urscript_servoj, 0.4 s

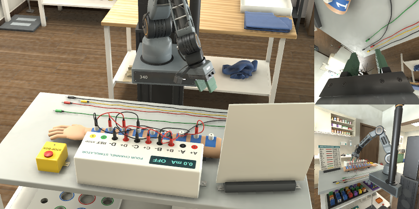R joints -22 19 111 33 41 40, 458 234 204, 7 41 -91, -65 -67 -35, 44. Torso joints 518. Base. Camera 1871 183 1035, -83 -8 -54, -10 99 0
servoj([-0.3852, 0.3324, 1.9432, 0.5759, 0.7185, 0.6989])
rq_move(137)
set_torso([0.518])
set_base([0.000, 0.000, 0.0000])

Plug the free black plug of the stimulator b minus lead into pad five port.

servoj([-0.5119, 0.3730, 2.0065, 0.9127, 0.6652, 0.7709])
set_base([0.000, 0.000, 0.0002])
